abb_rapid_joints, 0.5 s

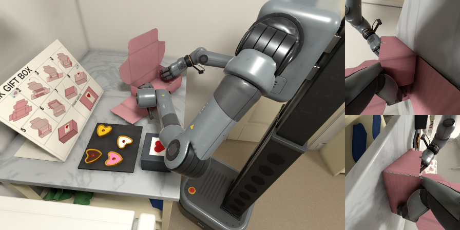R joints -8 21 -27 112 32 -37 -85, 531 -107 38, 80 -4 -61, 4 100 -1, 17, tips 16 33 122, 25 68 124, 6 64 124, -14 64 121. L joints 7 45 -45 108 37 -18 -64, 541 112 26, 79 -5 -62, 5 100 -1, 0, tips 14 -37 122, 24 -51 123, 6 -51 123, -13 -50 120. Torso joints 735. Base. Camera 33 660 646, 35 -61 -71, -84 -55 6
T_ROB_R: MoveAbsJ [-7.6,21.1,-26.8,112.2,31.8,-36.7,-84.7], vmax, fine, tool0;
T_ROB_R: g_MoveTo 16.5;
T_ROB_R: Set_thumb [15.8,32.9,122.0];
T_ROB_R: Set_index [25.4,67.8,124.4];
T_ROB_R: Set_middle [5.6,64.0,123.6];
T_ROB_R: Set_ring [-14.1,63.8,121.3];
T_ROB_L: MoveAbsJ [7.0,45.5,-45.4,107.9,36.6,-18.3,-64.3], vmax, fine, tool0;
T_ROB_L: g_MoveTo 0.0;
T_ROB_L: Set_thumb [14.2,-37.2,122.0];
T_ROB_L: Set_index [23.9,-51.0,123.4];
T_ROB_L: Set_middle [5.6,-50.7,123.2];
T_ROB_L: Set_ring [-12.9,-50.4,120.2];
Set_torso [735.1];
Set_base [0.0,0.0,0.0];

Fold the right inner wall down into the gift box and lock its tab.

T_ROB_R: MoveAbsJ [-6.7,21.6,-26.7,111.1,33.1,-36.3,-85.2], vmax, fine, tool0;
T_ROB_R: g_MoveTo 0.0;
T_ROB_R: Set_thumb [19.3,52.8,115.5];
T_ROB_R: Set_index [24.3,51.2,119.9];
T_ROB_R: Set_middle [5.6,57.6,121.3];
T_ROB_R: Set_ring [-13.9,60.4,121.3];
T_ROB_L: MoveAbsJ [7.5,44.8,-46.4,105.4,37.0,-16.5,-65.6], vmax, fine, tool0;
T_ROB_L: Set_thumb [18.9,-57.6,113.5];
T_ROB_L: Set_index [22.9,-40.6,118.7];
T_ROB_L: Set_middle [5.6,-46.1,120.6];
T_ROB_L: Set_ring [-12.9,-48.8,119.2];
Set_torso [734.0];
